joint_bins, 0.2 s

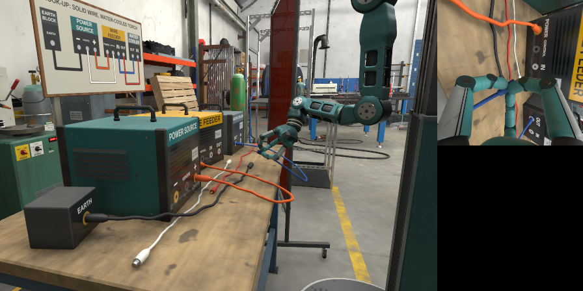R joints 24 -11 108 34 -100 -9, 425 1 80, 76 27 -59, 63 -50 59, 8, tips 0 -14 138, 4 2 132, -16 9 138. Torso joints 764. Base. Camera 116 1028 344, 42 -88 -22, -90 -43 -1

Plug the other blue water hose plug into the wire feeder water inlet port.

105 150 112 130 140 182 0 128 129 127 125 127 126 129 127 127 128 128 128 128
